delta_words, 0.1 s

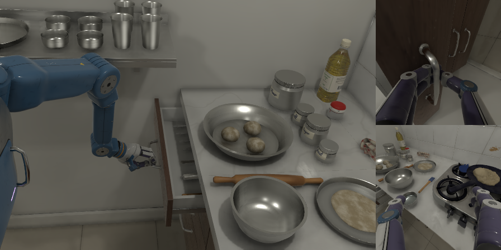R 228 527 232, 66 49 57, 68 -7 -73, 126, tips 0 -75 146, 12 74 147, -12 74 147. L -60 944 1042, 70 62 35, -63 77 -9, 0, tips 0 2 142, 12 -2 144, -12 -4 145. Camera 967, 5 59 81, 100 -8 0

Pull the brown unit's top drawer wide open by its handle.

R left 3 up 1 near 2 tipaway 0i500500500m500500500 L left 48 up 5 near 7 tipaway 0t500476483i500516490m500519489
